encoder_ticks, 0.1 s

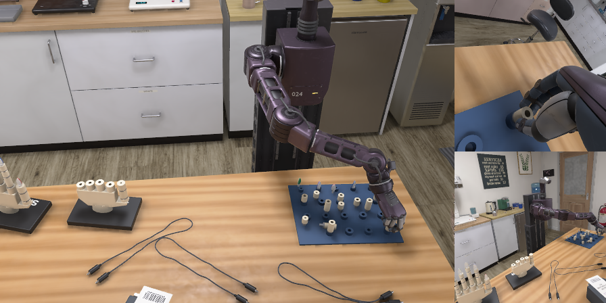R joints 83 -2 -96 61 59 -54 49, 594 153 898, 0 0 -100, 90 44 0, 10, tips 13 29 104, 20 51 104, 6 51 104, -8 34 53, -18 33 48. Torso joints 646. Base. Camera 1410 -391 1877, -77 7 -63, 9 100 0
2993,2023,953,2747,2724,1436,2604,10,13,29,104,20,51,104,6,51,104,-8,34,53,-18,33,48,646,0,0,2048

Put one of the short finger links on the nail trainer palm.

2992,2020,953,2740,2727,1438,2598,0,14,43,99,19,45,102,5,44,102,-8,34,51,-18,33,46,645,0,0,2048
